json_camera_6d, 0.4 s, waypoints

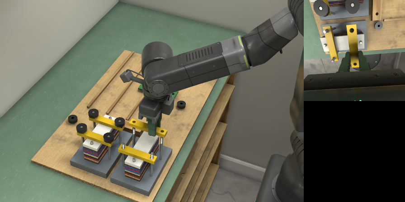R 7 73 1209, -3 75 67, 40 -60 69, 19. Base. Camera 1008, 3 -75 -66
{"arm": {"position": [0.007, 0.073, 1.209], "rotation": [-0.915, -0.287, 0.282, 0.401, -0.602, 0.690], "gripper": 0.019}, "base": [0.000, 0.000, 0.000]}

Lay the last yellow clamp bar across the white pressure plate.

{"arm": {"position": [0.006, 0.084, 1.218], "rotation": [-0.916, -0.287, 0.281, 0.401, -0.602, 0.690], "gripper": 0.009}, "base": [0.000, 0.000, 0.001]}
